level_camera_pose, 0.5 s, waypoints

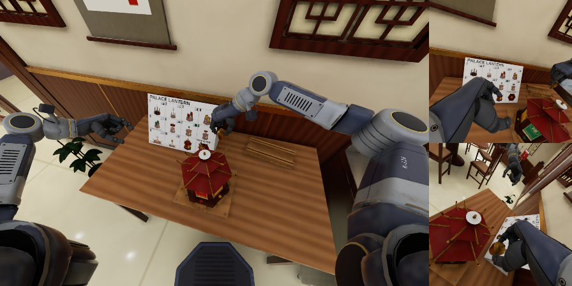R 27 430 410, 0 100 1, -99 0 16, 15, tips 15 26 124, 15 68 125, 6 45 63, -10 42 56, -22 42 51. L -329 407 380, 78 61 -12, -15 0 -99, 33, tips 15 -14 124, 15 -80 125, 6 -43 74, -10 -40 66, -21 -39 59. Base. Camera 740, 0 77 64, 100 0 0
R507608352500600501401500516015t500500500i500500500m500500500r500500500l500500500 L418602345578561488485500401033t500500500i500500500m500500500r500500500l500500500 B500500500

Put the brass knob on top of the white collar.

R492597333500600500400500502001t501512497i502488497l501499501 L418602345578561489485500401033i500501500m500500499
